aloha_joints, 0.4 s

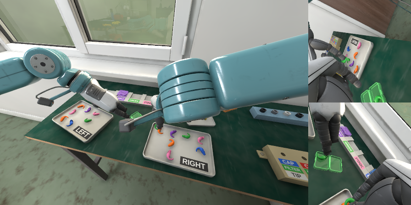R joints 143 10 -100 119 75 -73 93, 493 54 74, -1 -1 -100, 93 36 -1, 0, tips 15 37 124, 16 57 125, 7 44 66. L joints 110 72 -74 124 114 -62 -61, 509 205 65, 36 -9 -93, 22 98 -1, 40, tips 15 -9 124, 15 -85 126, 7 -44 74. Torso joints 47. Base. Camera 283 19 357, 72 17 -67, 23 -97 0
[1.912, 1.264, -1.286, 2.172, 1.987, -1.079, -1.057, 0.41, 0.015, -0.009, 0.124, 0.015, -0.085, 0.126, 0.007, -0.044, 0.074, 2.490, 0.171, -1.742, 2.069, 1.306, -1.266, 1.631, 0.00, 0.015, 0.037, 0.124, 0.016, 0.057, 0.125, 0.007, 0.044, 0.066, 0.047, 0.000, 0.000, 0.000]

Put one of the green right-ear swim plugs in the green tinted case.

[1.783, 1.465, -1.255, 2.237, 2.180, -0.941, -1.655, 0.41, 0.015, -0.009, 0.124, 0.015, -0.085, 0.126, 0.007, -0.043, 0.074, 2.412, -0.083, -1.711, 1.743, 1.295, -1.284, 1.560, 0.00, 0.016, 0.044, 0.122, 0.017, 0.051, 0.124, 0.006, 0.044, 0.067, 0.047, 0.000, 0.000, 0.000]
